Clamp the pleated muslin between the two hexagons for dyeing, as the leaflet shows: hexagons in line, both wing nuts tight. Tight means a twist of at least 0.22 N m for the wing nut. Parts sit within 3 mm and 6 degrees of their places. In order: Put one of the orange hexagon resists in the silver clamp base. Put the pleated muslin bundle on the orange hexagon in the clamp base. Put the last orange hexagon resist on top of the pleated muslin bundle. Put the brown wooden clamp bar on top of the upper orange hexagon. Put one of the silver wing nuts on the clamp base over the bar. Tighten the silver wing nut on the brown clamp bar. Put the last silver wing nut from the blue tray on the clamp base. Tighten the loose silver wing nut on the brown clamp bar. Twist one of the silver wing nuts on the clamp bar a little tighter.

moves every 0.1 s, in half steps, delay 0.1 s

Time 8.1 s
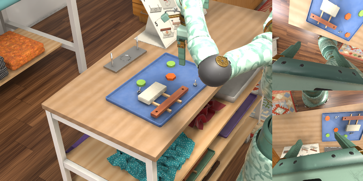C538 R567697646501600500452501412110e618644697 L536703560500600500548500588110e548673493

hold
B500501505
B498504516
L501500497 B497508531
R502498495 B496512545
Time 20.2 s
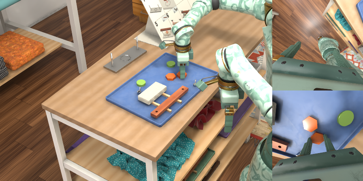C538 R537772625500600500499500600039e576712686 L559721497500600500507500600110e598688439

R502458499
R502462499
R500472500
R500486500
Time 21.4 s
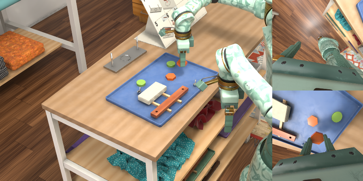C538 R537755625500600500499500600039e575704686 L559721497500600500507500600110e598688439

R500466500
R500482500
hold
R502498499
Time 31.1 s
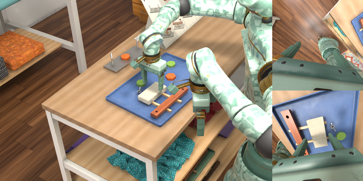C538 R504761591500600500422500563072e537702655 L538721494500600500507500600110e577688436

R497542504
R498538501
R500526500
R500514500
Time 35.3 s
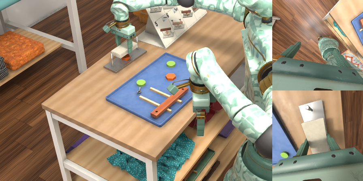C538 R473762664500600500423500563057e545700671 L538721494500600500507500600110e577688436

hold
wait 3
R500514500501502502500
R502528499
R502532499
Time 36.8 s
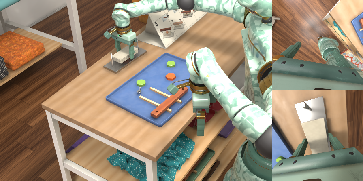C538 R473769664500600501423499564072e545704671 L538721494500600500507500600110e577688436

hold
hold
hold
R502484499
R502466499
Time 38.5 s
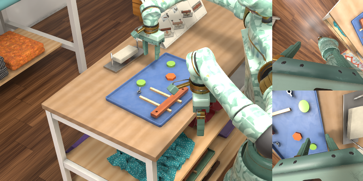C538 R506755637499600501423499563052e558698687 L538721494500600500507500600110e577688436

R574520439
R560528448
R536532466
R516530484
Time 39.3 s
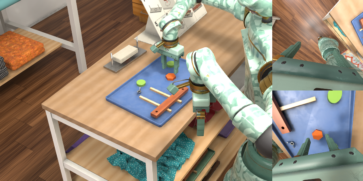C538 R524764623500600500423500563052e557703686 L538721494500600500507500600110e577688436

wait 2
R501508502500498500500
R501518502
R503528501500498500500
R503536501
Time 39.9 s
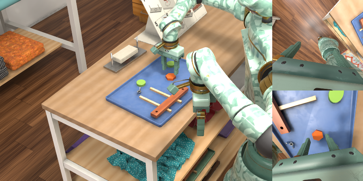C538 R524766623500600500422500563052e557704687 L538721494500600500507500600110e577688436

R501532502
R501522502
hold
R502502499
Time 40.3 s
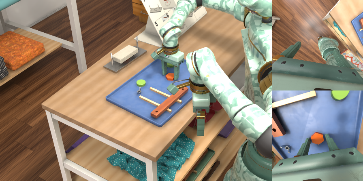C538 R524772623500600500422500562052e558708686 L538721494500600500507500600110e577688436

hold
R500500500500498500476
hold
R502498499500500500500
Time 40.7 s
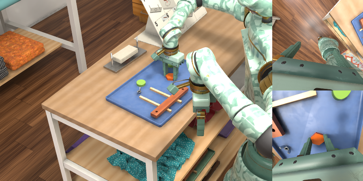C538 R524773623500600500421500562039e557708686 L538721494500600500507500600110e577688436

hold
hold
hold
R501490502
R501478502
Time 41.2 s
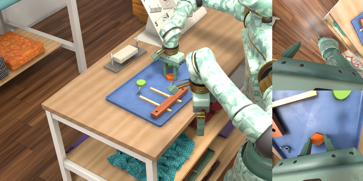C538 R524773623500600500421500562039e557708686 L538721494500600500507500600110e577688436

R500466500
R502458499
R502462499
R502472499
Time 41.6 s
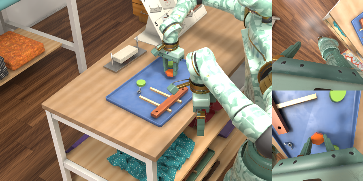C538 R524766623500600500421500562039e558704687 L538721494500600500507500600110e577688436

hold
R500496500
hold
hold
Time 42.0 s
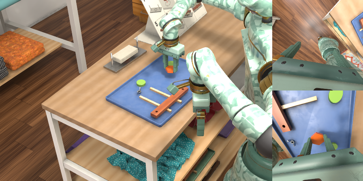C538 R524763623500600500421500562039e558703687 L538721494500600500507500600110e577688436

R500482500
R496464505
R480446518
R459440534
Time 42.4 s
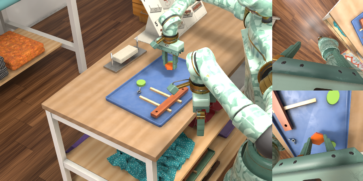C538 R523758624500600500421500562039e558701687 L538721494500600500507500600110e577688436

R440458552
R424480565
R417494569500502500500
R417498569
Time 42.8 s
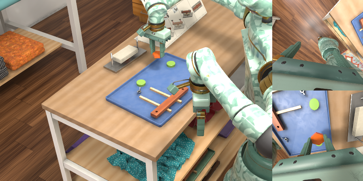C538 R511750633501600500421501562039e559695687 L538721494500600500507500600110e577688436

R415498570
R415500570
R417500569
R417502569
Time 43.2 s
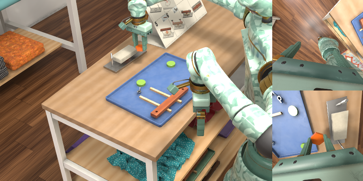C538 R490750650501600499422501562039e555694683 L538721494499600500507500600110e577688436

R422510566
R432522558
R458530535
R483534514
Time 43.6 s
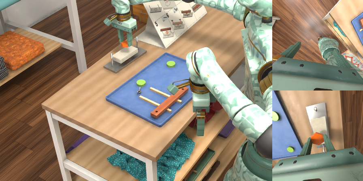C538 R474753663501600500422501563039e546695673 L538721494500600500507500600110e577688436

R496522505
hold
R502500499500502500500
R502500499
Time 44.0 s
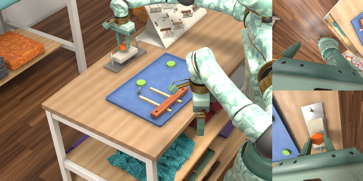C538 R472757664500600500422500562039e545698671 L538721494500600500507500600110e577688436

hold
hold
hold
R503512501
R503526501
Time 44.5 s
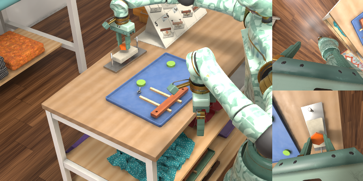C538 R473757664500600500422500563039e545698671 L538721494500600500507500600110e577688436

R503530501
R503524501
R500512500
hold
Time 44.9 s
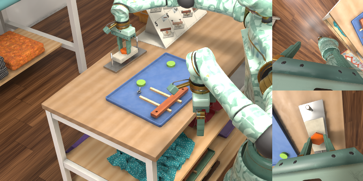C538 R473763664500600500422500563039e545701671 L538721494500600500507500600110e577688436

hold
hold
R502502499500502500514
R502502499500502500513
hold
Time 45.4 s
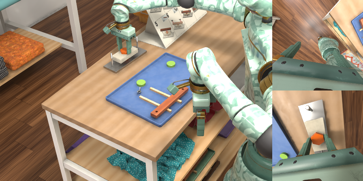C538 R473763664500600501423500564052e545701671 L538721494500600500507500600110e577688436

hold
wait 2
R501484502
R502466499
R511448483
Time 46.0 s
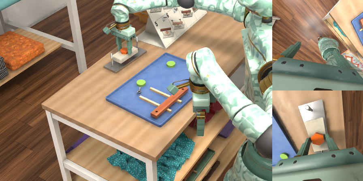C538 R473762664500600500423500564052e545701671 L538721494500600500507500600110e577688436

R521444463500498500492
R535462439
R546488417
R550504408
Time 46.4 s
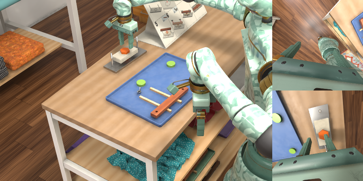C538 R477752656500600501422499563044e548695675 L538721494500600500507500600110e577688436

R550506408
R552506407
R551506406
R551506406
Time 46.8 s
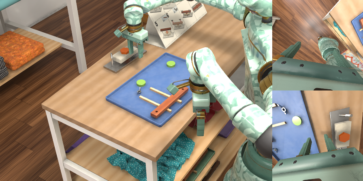C538 R488753637500600501422499563044e549695677 L538721494500600500507500600110e577688436

R552506405
R552506405
R551504406
R550504408
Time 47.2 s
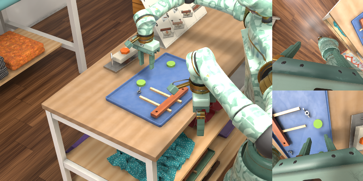C538 R500755616500600501422499563044e546697672 L538721494500600500507500600110e577688436

R552506407
R552506407500498500500e472518449
R550506408
R549506411
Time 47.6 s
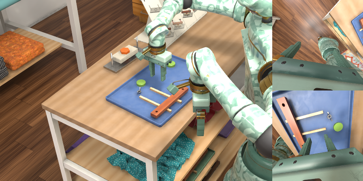C538 R511756596500600501422499563044e540699663 L538721494500600500507500600110e577688436

R545504420
R535502439
R523502460
R511500483
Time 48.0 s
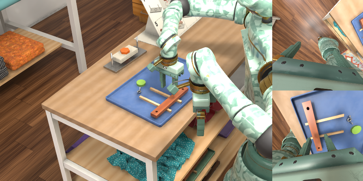C538 R521757580500600501422499562044e536701650 L538721494500600500507500600110e577688436

R504500495
hold
R500500500
hold
hold
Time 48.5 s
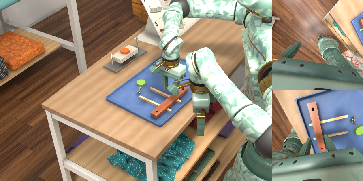C538 R522757577500600501422500562044e535701648 L538721494500600500507500600110e577688436

hold
R500512500
R498526501
R496544500
R494556501497500499500
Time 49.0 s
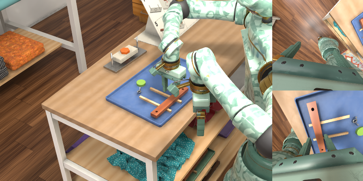C538 R522760577500600501422500562044e535703648 L538721494500600500507500600110e577688436

R497550502
R498536501
R502518499
hold
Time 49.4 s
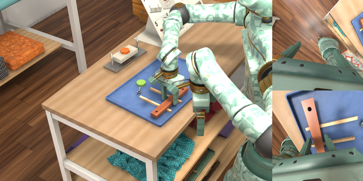C538 R521770577500600499422501562044e535710648 L538721494500600500507500600110e577688436

hold
R501498502500500500474
hold
hold
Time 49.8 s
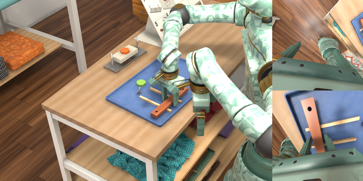C538 R521771577500600499422501562035e535710648 L538721494500600500507500600110e577688436

hold
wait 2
R500484500
R500468500
R502462499
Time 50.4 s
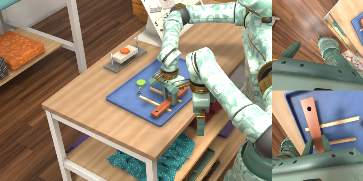C538 R521770577500600499422501562029e535709649 L538721494500600500507500600110e577688436

R503464501
R501478502
R500492500
hold
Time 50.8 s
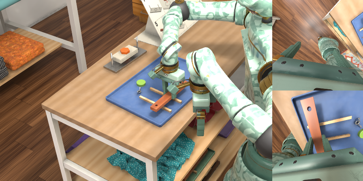C538 R521763578500600499422501562029e535705649 L538721494500600500507500600110e577688436

hold
R501484502
R498466505
R491448521
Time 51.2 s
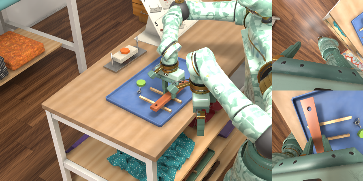C538 R521762578500600499422501562029e535704649 L538721494500600500507500600110e577688436

R482440542
R468454566
R455478584
R452494591
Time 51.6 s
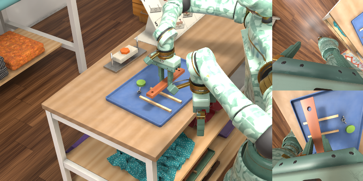C538 R516751586500600499422501562029e538697656 L538721494500600500507500600110e577688436

R453498592
R451498593503502501500
R451498593
R451498593
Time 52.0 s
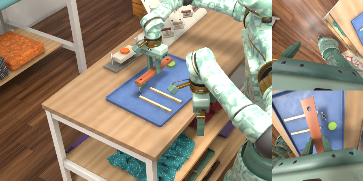C538 R505751606501600499422501563029e543695668 L538721494500600500507500600110e577688436

R453498592
R452500595
R453500592
R452498591
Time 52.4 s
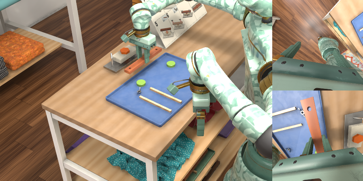C538 R494751626501600500422501563029e548694675 L538721494500600500507500600110e577688436

R450498592
R453500592500502500500
R454500590
R455498584501500502500
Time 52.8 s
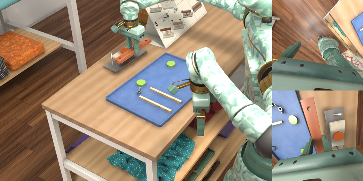C538 R483751647501600499423501563029e549694676 L538721494500600500507500600110e577688436

R459500578
R470502558
R483502535
R492500514
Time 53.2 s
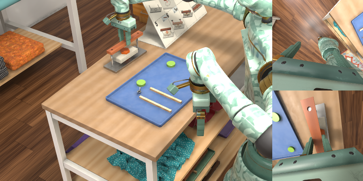C538 R474751662501600499423501563029e546694672 L538721494500600500507500600110e577688436

hold
hold
hold
hold
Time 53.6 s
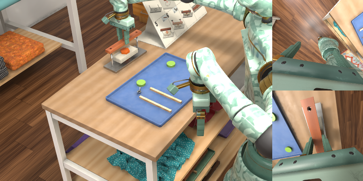C538 R473751665500600500423500563029e545695670 L538721494500600500507500600110e577688436

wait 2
R501502497
R500506496
R501508497
R501508497
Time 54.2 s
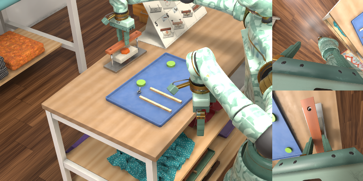C538 R472752664500600500423500563029e545695670 L538721494500600500507500600110e577688436

R502510499
R502514499
R502520499
R502526499
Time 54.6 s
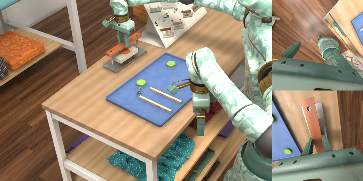C538 R473755664500600500423500563029e545696671 L538721494500600500507500600110e577688436

R501524502
R501520502
R500510500
hold
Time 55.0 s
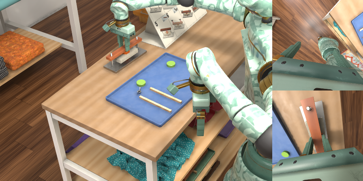C538 R473760664500600500423500563029e545699671 L538721494500600500507500600110e577688436

hold
hold
R503500501500500500515
hold
R500500500
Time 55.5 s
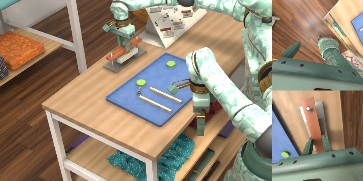C538 R473760664500600500423500563043e545699671 L538721494500600500507500600110e577688436

hold
hold
hold
R503486501
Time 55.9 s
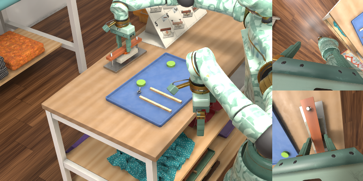C538 R473760664500600500423500563044e544700671 L538721494500600500507500600110e577688436

R503470496
R505458481501498502500
R512460459500494500484
R518478433500490500500
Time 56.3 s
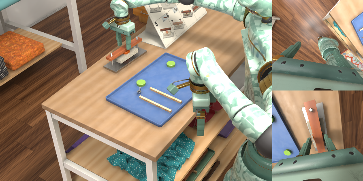C538 R473755662500600500422500563044e545697671 L538721494500600500507500600110e577688436

R522498412500486500500e501506502
R523506405500486500500e494510494
R524508402500486500500
R523508401500484500500
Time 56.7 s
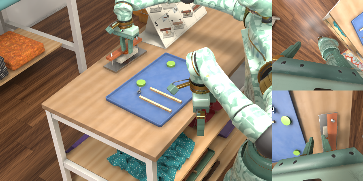C538 R477753645500600500417500556028e545696671 L538721494500600500507500600110e577688436

R524508402497484499500
R525508404497486499500
R524508402500486500500
R524508402500486500500
